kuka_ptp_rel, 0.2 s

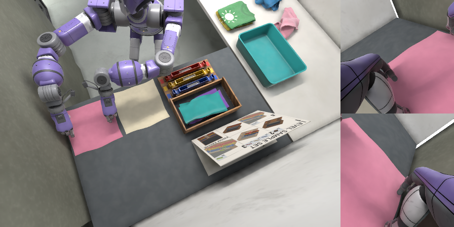R joints 131 47 -82 70 77 -61 -7, 722 -304 33, 11 -24 -97, 89 45 -1, 41, tips 15 8 124, 15 85 125, 7 43 74, -10 40 66. L joints 133 -2 -86 72 55 -90 94, 634 -122 33, 4 -14 -99, -95 -32 1, 41, tips 15 -8 124, 15 -86 126, 6 -43 74, -10 -40 66. Torso joints 208. Base. Camera 915 175 933, -32 2 -95, -4 100 4

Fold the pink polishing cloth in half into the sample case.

R: PTP_REL {A1 -1.07, A2 0.20, A3 -0.03, A4 0.24, A5 -0.49, A6 1.00, A7 0.21}
L: PTP_REL {A1 -1.07, A2 -0.02, A3 -0.48, A4 0.10, A5 -0.90, A6 0.59, A7 0.47}
L: GRIP(41.5)
